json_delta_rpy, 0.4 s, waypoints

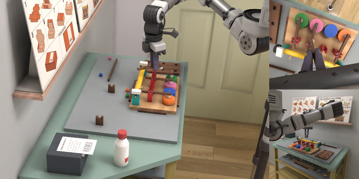R 606 144 137, -7 -7 -100, -66 75 0, 9. Base. Camera 226 1707 953, 24 -83 -50, -95 -31 4

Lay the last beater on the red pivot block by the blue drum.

{"arm": {"position": {"x": -38.0, "y": 28.0, "z": -10.9}, "rotation": {"roll": 0.1, "pitch": 0.0, "yaw": -22.0}, "grip": 0.05}}
